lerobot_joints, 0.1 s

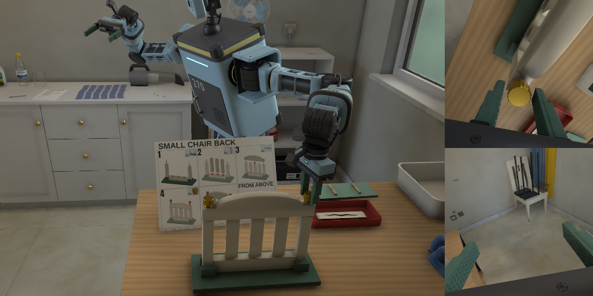R joints 71 68 -10 134 -101 65 22, 451 -261 539, 81 51 -29, 55 -83 9, 110. L joints 97 106 -79 77 93 -92 141, 231 753 262, -2 0 -100, -18 -98 0, 37. Torso joints 467. Base. Camera 912 1336 812, -51 -75 -43, -83 55 3
{"right_j1.pos": 70.8, "right_j2.pos": 68.2, "right_j3.pos": -9.7, "right_j4.pos": 133.8, "right_j5.pos": -101.1, "right_j6.pos": 64.8, "right_j7.pos": 21.5, "right_grip.pos": 100, "left_j1.pos": 96.9, "left_j2.pos": 106.3, "left_j3.pos": -78.7, "left_j4.pos": 77.2, "left_j5.pos": 92.8, "left_j6.pos": -91.6, "left_j7.pos": 141.0, "left_grip.pos": 34, "t1.pos": 466.6, "forward.pos": 0.0, "left.pos": 0.0, "turn_left.pos": 0.0}

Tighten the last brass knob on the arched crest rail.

{"right_j1.pos": 70.8, "right_j2.pos": 68.3, "right_j3.pos": -9.7, "right_j4.pos": 133.8, "right_j5.pos": -101.1, "right_j6.pos": 64.8, "right_j7.pos": 21.6, "right_grip.pos": 100, "left_j1.pos": 95.7, "left_j2.pos": 106.4, "left_j3.pos": -77.9, "left_j4.pos": 77.2, "left_j5.pos": 93.3, "left_j6.pos": -91.2, "left_j7.pos": 161.4, "left_grip.pos": 34, "t1.pos": 466.5, "forward.pos": 0.0, "left.pos": 0.0, "turn_left.pos": 0.0}
